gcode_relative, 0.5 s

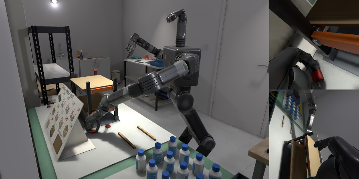R 303 -374 409, 46 30 -84, -6 95 30, 96, tips 15 -12 123, 23 106 124, 7 106 125, -10 40 66, -21 39 59. L 587 199 24, 1 0 -100, -99 14 -1, 23, tips 15 -26 124, 24 -63 125, 7 -64 125, -10 -40 65, -21 -39 58. Base. Camera 463 1211 598, -12 -95 -30, -99 13 0

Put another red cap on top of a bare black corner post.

T2 G91 G1 X0.0 Y0.0 Z9.3 A0.0 B0.0 C0.0 S7.0
T2 M100 (thumb) 0.4 -2.1 -0.5
T2 M100 (index) -0.6 3.2 -1.2
T2 M100 (middle) -0.9 3.3 -0.8
T2 M100 (ring) -0.4 0.0 -4.0
T2 M100 (little) 0.3 -0.7 -2.4
